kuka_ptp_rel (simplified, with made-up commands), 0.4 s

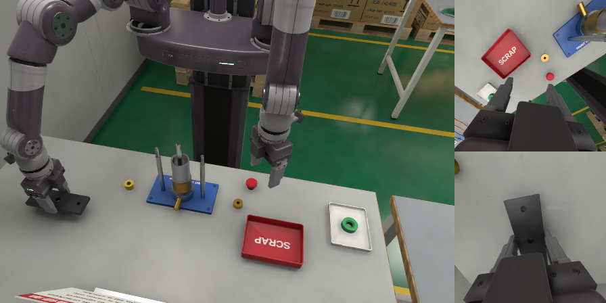R joints 17 74 13 63 0 31 -108, 518 -329 870, -1 1 -100, 100 1 -1, 56. L joints 6 32 23 106 0 19 -56, 417 223 1019, 0 0 -100, -77 -64 0, 70. Torso joints 868. Base. Camera 935 196 1596, -69 -10 -71, -18 98 5

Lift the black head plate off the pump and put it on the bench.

R: PTP_REL {A1 1.02, A2 6.99, A3 -1.89, A4 -6.75, A5 0.00, A6 1.65, A7 -1.02}
R: GRIP(45.5)
L: PTP_REL {A1 -0.02, A2 0.00, A3 0.00, A4 0.01, A5 -0.03, A6 -0.01, A7 0.05}
